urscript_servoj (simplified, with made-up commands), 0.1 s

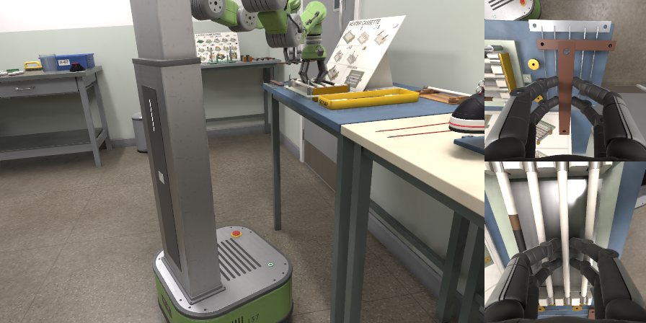R joints -31 16 26 65 130 135 2, 502 54 857, 0 0 -100, -93 36 0, 11, tips 18 -13 146, 18 14 146, -18 14 146, -18 -12 147. L joints 11 19 42 48 53 -139 -69, 594 301 926, 1 0 -100, 36 93 0, 16, tips 18 16 146, 18 -16 146, -18 -16 146, -18 16 146. Torso joints 736. Base. Camera -446 -997 1055, 46 81 -35, 86 -51 -6
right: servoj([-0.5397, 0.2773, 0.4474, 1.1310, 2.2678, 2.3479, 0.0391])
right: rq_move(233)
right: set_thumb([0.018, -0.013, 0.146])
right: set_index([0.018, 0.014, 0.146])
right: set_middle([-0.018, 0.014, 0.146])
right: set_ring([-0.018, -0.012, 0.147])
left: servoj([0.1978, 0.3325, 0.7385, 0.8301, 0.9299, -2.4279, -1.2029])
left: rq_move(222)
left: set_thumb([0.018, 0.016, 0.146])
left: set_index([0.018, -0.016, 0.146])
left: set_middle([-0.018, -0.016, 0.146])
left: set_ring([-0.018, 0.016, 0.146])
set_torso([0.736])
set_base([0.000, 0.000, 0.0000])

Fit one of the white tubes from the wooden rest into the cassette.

right: servoj([-0.5402, 0.2782, 0.4462, 1.1299, 2.2682, 2.3469, 0.0399])
right: rq_move(227)
right: set_thumb([0.018, -0.015, 0.146])
right: set_index([0.018, 0.015, 0.146])
right: set_middle([-0.018, 0.016, 0.146])
right: set_ring([-0.018, -0.015, 0.147])
left: rq_move(252)
left: set_thumb([0.018, -0.001, 0.139])
left: set_index([0.018, 0.007, 0.136])
left: set_middle([-0.018, 0.009, 0.135])
left: set_ring([-0.018, -0.009, 0.135])
set_base([0.000, 0.000, -0.0002])
